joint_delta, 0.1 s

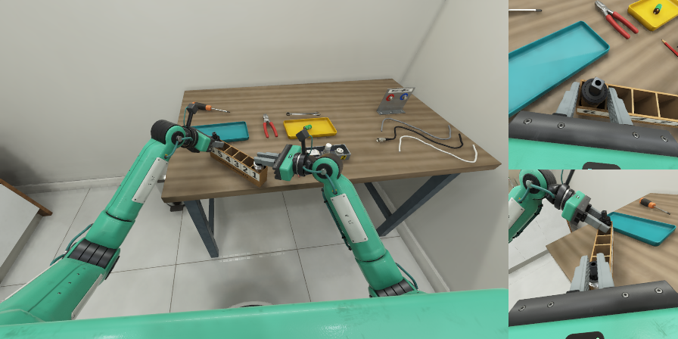R joints 16 18 -18 117 -118 58 -30, 578 -50 119, 49 83 -26, 86 -51 -1, 13. L joints 37 21 -29 97 -135 68 -8, 716 105 76, 57 -51 -65, -67 -74 0, 43. Torso joints 583. Camera 133 -5 571, 66 -4 -75, -6 -100 0

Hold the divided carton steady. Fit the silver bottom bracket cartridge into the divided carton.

R519500502514494519530487 L500500500500500500500494
